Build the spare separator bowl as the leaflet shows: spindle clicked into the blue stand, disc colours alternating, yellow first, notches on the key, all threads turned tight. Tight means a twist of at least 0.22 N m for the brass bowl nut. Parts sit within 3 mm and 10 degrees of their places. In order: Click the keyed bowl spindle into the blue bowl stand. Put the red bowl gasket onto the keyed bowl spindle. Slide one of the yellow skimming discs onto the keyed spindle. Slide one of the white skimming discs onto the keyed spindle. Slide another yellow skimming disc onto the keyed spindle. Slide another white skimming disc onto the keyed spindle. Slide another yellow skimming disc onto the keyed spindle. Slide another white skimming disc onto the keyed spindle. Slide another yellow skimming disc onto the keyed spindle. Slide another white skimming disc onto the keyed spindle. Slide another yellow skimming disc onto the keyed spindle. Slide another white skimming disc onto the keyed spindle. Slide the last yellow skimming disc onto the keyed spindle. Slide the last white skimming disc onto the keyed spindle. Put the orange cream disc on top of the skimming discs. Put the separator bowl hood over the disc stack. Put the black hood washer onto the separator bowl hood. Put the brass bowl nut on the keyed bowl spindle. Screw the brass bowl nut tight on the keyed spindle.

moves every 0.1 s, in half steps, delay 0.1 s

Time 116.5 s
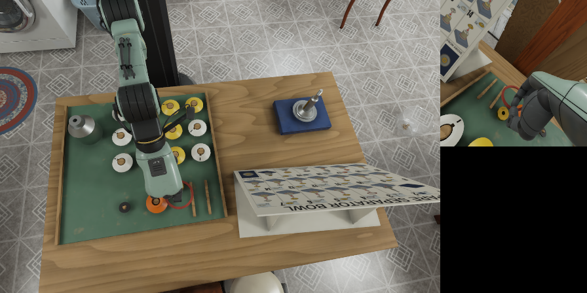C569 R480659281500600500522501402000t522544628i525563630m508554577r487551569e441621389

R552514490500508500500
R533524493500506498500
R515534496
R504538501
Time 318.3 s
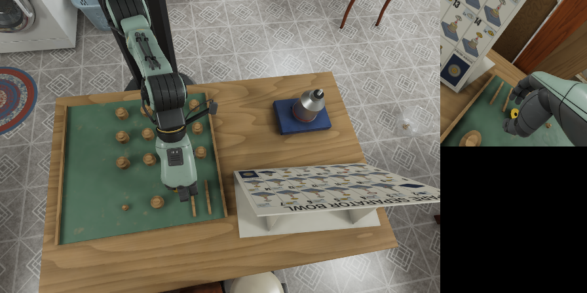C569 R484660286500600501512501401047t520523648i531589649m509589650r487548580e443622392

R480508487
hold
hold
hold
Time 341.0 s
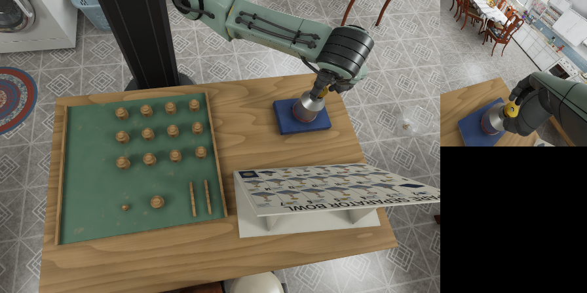C569 R578634344500600499577500563042t519526649i531586650m508587650r487549579e492589375

R500498500500466500500
R500500500500464500500
R500500500500468500500
R500498500500482500500
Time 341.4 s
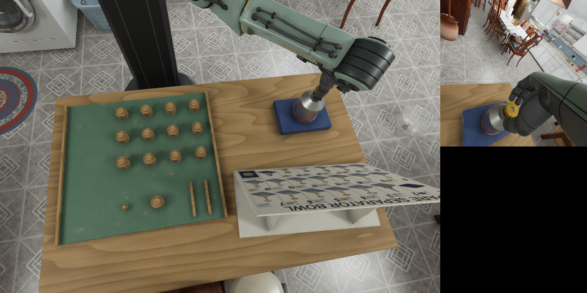C569 R578634344500600500557500582042t519526649i531586650m508587650r487549579e498576370

hold
hold
hold
hold
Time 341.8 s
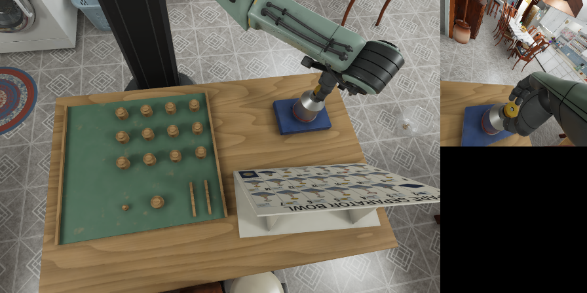C569 R578634344501600500550500587042t519526649i531586650m508587650r487549579e500571369

hold
R500502500
R500502500
hold
hold
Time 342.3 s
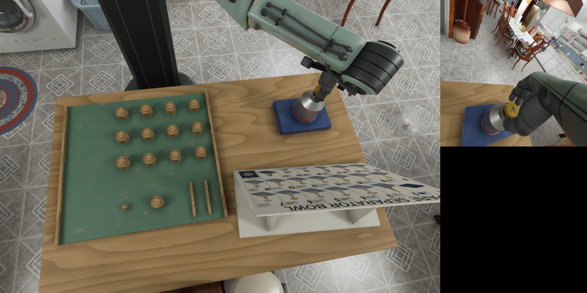C569 R578634344500600500550500587042t519526649i531586650m508587650r487549579e500571369

Rt500502500i500498500m500498500
Rt500505500i500495500m500495500
Rm500492500
Rt500504500i500495500m500496500
Rt500499500i500495500m500496500
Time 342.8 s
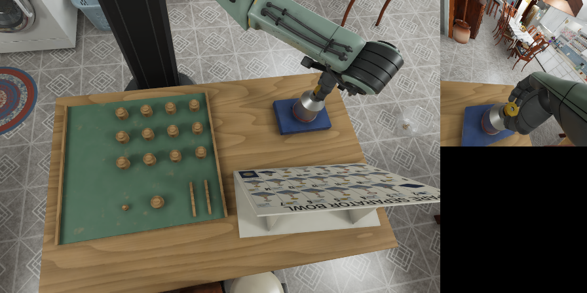C569 R578634344500600500550500587034t520529649i531582650m508582650r487549579e500571369

Ri500495500m500497500
R500500500t500504499i500499499m500499499
Rt501511498i499497499m500497499r500500497
Rt501516497i499495498m500495498
Rr500500496
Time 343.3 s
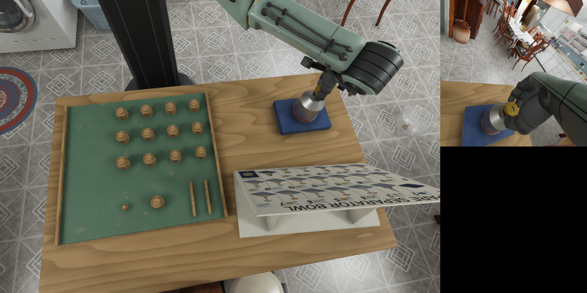C569 R578634344500600500550500587029t519531648i531579650m508578649r487549578e500571369

R500500500500504500500t501509498i499495499r500500497
R500500500500516502500r500500497
R500500502500528500500r500500497
R500500500500534500500t501510498r500501497
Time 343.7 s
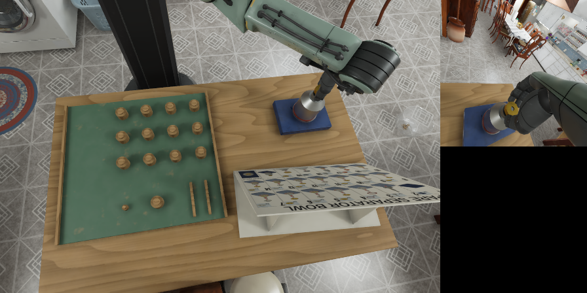C569 R578634344500600500557500582028t519531648i531579650m508578649r487549574e499574370

R498500500500536500500r500501497
R498500502500536500500t501510498m500496499r500501497
R500500502500540500500r500501497
R500500500500552500500t502511498i500495499r500501497
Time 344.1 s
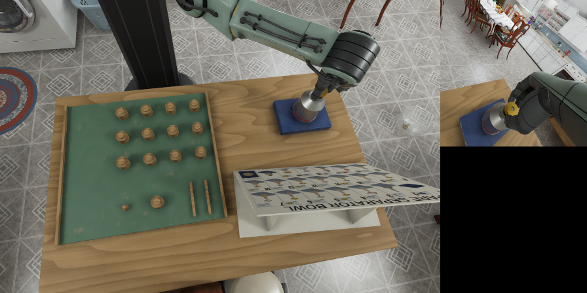C569 R578634344500600500577500563028t519531648i530579650m508578649r487550570e493587374

R500500502500562500500t502513497i499494498m500494498r500501498
R500500502500568500500t502514497
R500500502500572500500
R500500502498574500500t503514497m500493498
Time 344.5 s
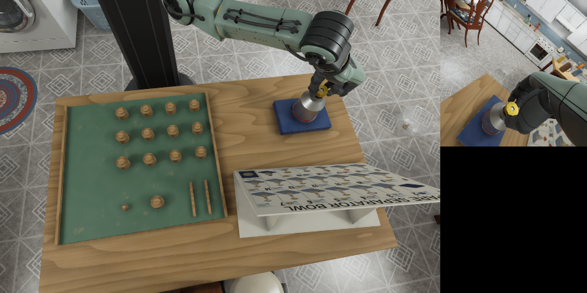C569 R578634344499600501598500520028t518532648i530579649m508578649r487551567e485600382

R500500502498574500500
R501500504498574500500
R502500502498574500500
R502500502500574500500
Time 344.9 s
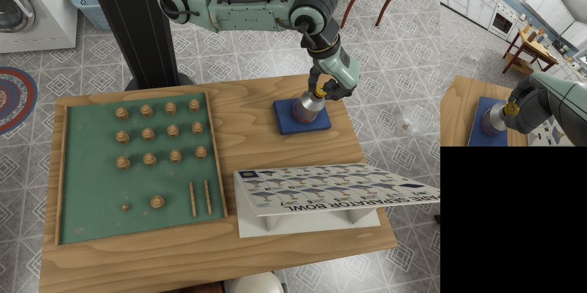C569 R578634344500600500593500464027t519532648i530579649m508578650r487551567e480608392

R502500502500574502500
R503500505498574502500
R504500503498572502500
R504500503500572502500
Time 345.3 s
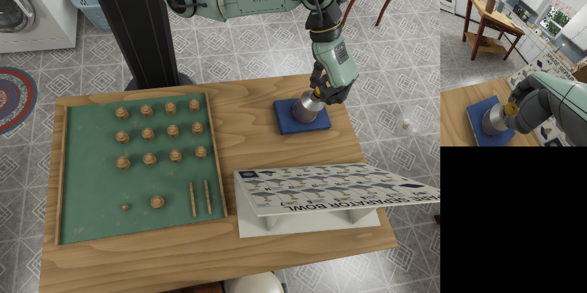C569 R578634344501600500559500420027t519532648i530579649m508578650r487551567e483609400

R504500503500576502500
R504500503500578502500
R504500503500576502500
R504500503499572504500
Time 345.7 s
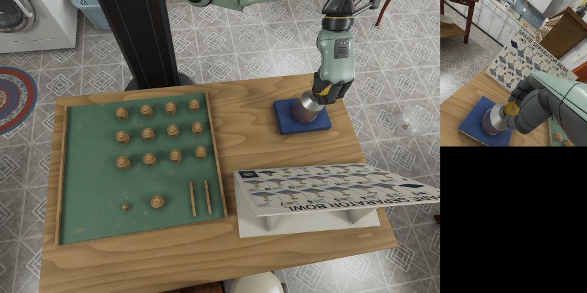C569 R578634344501600501506501400027t519532648i530579649m508578649r487551567e492603403

R504498503499568504500
R504498501500562502500
R504498501500550502500
R504498501500540502500
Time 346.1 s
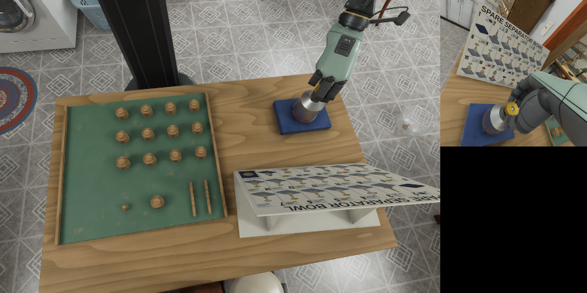C569 R578634344501600500457500409027t518532648i530579649m508578650r487551567e504591402

R504498501502534500500
R504498501502534500500
R504498501502534502500t504514497i500494499m499492497
R504498501500526502500
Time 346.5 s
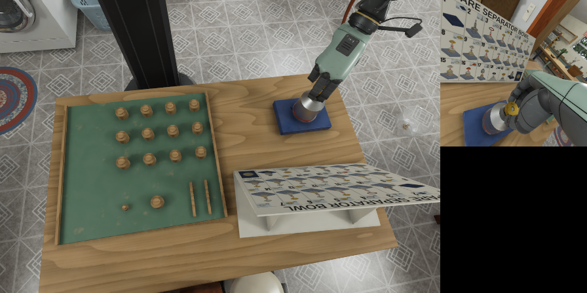C569 R578634344501600500437500422027t518532648i530579649m508578650r487551567e512579399

R504498501500512500500
hold
R502498500502500500500
hold
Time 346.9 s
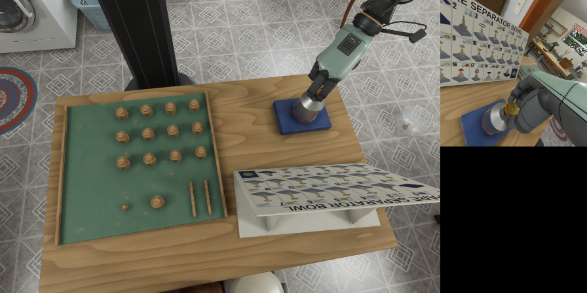C569 R578634345500600499428500431027t519532648i531579650m507578650r487551567e516571397

hold
Rt502507498i499496499m500496498
R502500498500496500500t500501500i500499500m500499500
R504500499500486500500t500499500i500501500m500501500
R504500501502474500500
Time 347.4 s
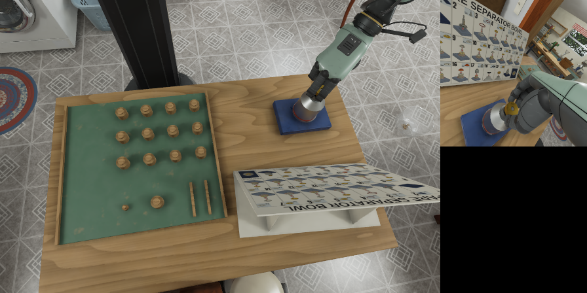C569 R578634345500600500428500431028t519532648i531579650m507578650r487551567e516571397

R502500502502464500500t501499500i500501500m500501500
R500502502500458500500i500501500
R498500502500454500500t500496500i500505500m500504500
R500500502500452502500t500495500i500505500m501507499r500498505
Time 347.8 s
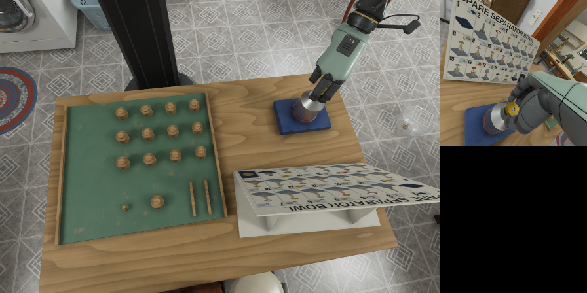C569 R578634344500600500448500415031t519530649i531581650m507581650r487551567e509584400

R500502500500444502500i500504500m501508499r500497508
R500502500500434500500i500502500m501503500r500498509
R498502500500428498500r500499507
R496500499500424498500
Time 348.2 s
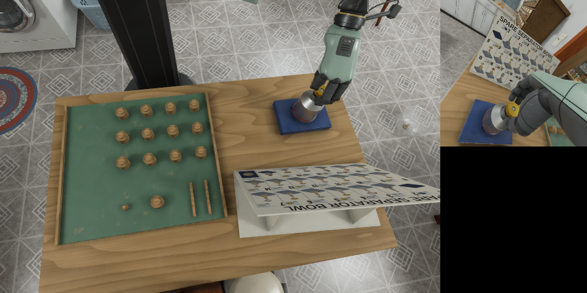C569 R578635345499600500488500401042t519526649i531586650m508588649r487548575e499597403

R496500499500424500500
R500500500500424500500r500500501
R500502498500426498500r500500501
R498502498502428498500
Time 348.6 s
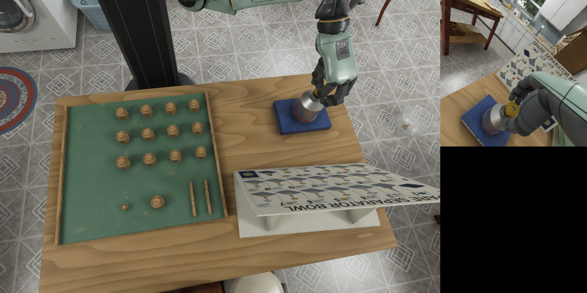C569 R578634345499600500538500408042t519526649i531586650m508587650r487548579e487607402

R498502500502426498500
R500500500502426498500
R500500498502426498500
R500500498502426500500
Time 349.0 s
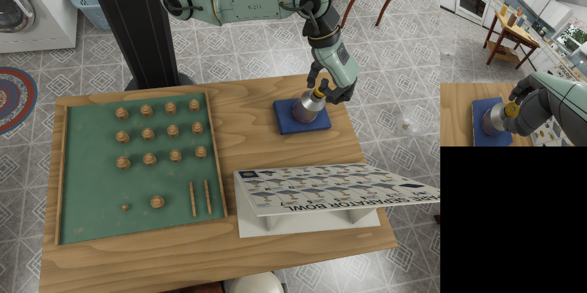C569 R578634345500600499586500448042t519525649i531587650m508587650r487548579e481610397

R500500498502428500500
R500500500502426500500
R500500498504426501500
R498500498504428501500
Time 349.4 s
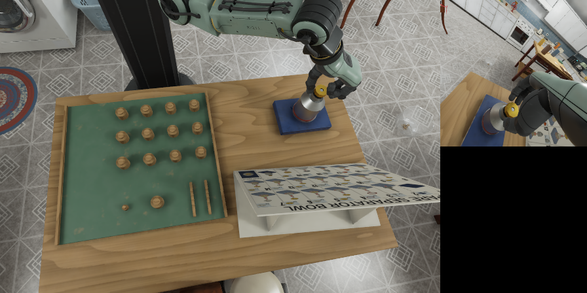C569 R578635345500600498600500502042t519525649i531587650m508587650r487548580e482605388

R498500498504430501500
R500498500502434500500
R500498500502440500500
R500498500502454500500
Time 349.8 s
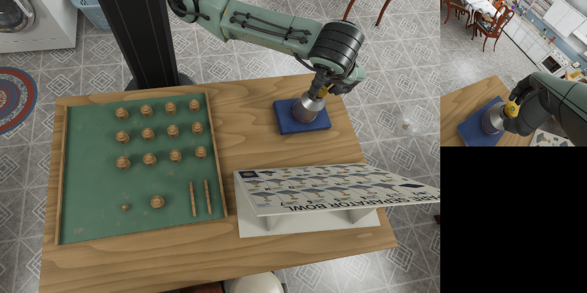C569 R578635344500600499585501553042t519525649i531587650m508587650r487548580e489593377

R500498500502464500500
R498498500502466500500
R500498500500466500500
R500500500500468500500
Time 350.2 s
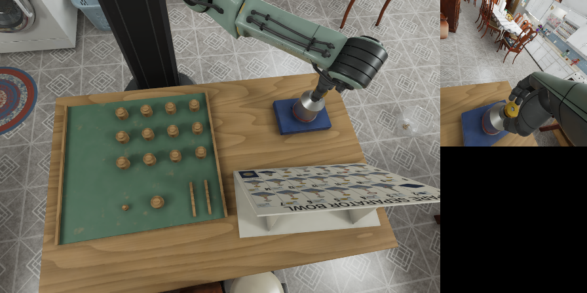C569 R578635344500600500564500577042t519525649i531587650m508587650r487548580e496580372

R500500500500478500500
hold
hold
hold
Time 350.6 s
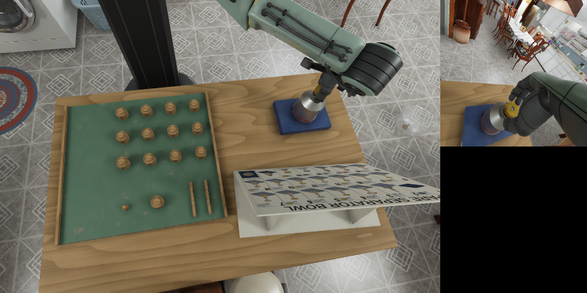C569 R578635344500600500550500587042t519525649i531587650m508587650r487548580e500571369

hold
Rt500503500i500497500m500497500
Rt500506500i500495500m500494500
Rt500509500i500495500m500495500
Rt500504500i500495500m500495500
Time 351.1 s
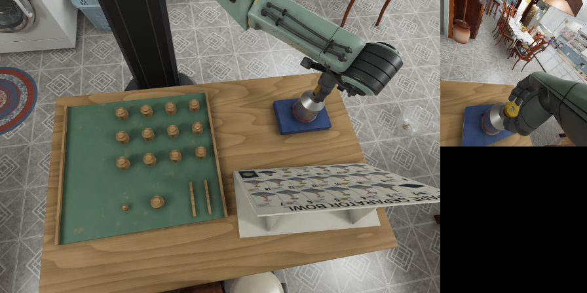C569 R578635344500600500550500586039t519527649i531585650m508586650r487548580e500571369

Rt500498500i500495500m500495500
Rt501502500i500499500m500499500
Rt501508498i499498499m500498499r500500498
Rt501514497i499496498m500496498r500500496
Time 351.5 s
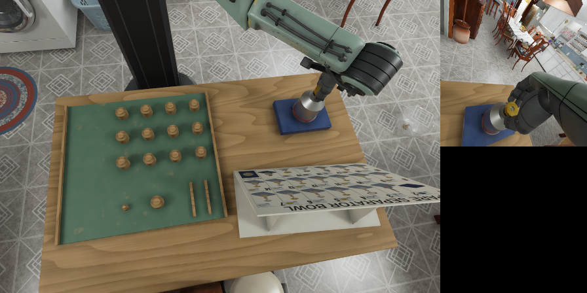C569 R578635344500600500550500586031t519530649i531579650m508579650r487548580e500571369

R500500500500504500500t501511498m500497499
R500498500500518500500t501510498i499495499m500497499r500500496
R500498502500530500500r500500497
R500498502500536500500t501511497m499496498r500500497
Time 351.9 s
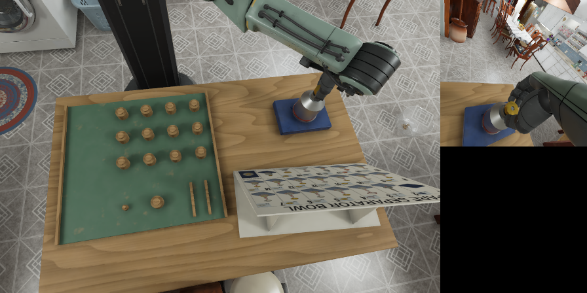C569 R578635344500600500555500583028t519533648i531580649m508579649r487548575e499575370

R500498502500536500500i499494498r500501497
R500498502500534500500t502513497m500495498r500501497
R500498500500542500500r500501497
R500498500500556500500t503515497i499493499m500494499r500501497
